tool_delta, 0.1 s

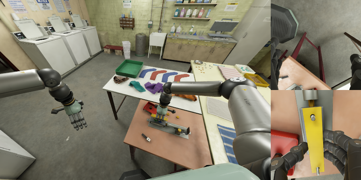R 203 688 399, -2 100 -6, -33 -6 -94, 25, tips 0 -22 145, 23 20 146, 0 20 147, -23 21 146. L -350 524 307, 0 100 1, -41 -1 91, 126, tips 0 76 145, 23 -74 147, 0 -74 147, -23 -74 147. Base. Camera 1656, 0 69 73, 100 0 0

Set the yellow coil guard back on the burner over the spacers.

R501500500500500501501t500500500i500501500m500501500r500501500 L500500500 B500500500
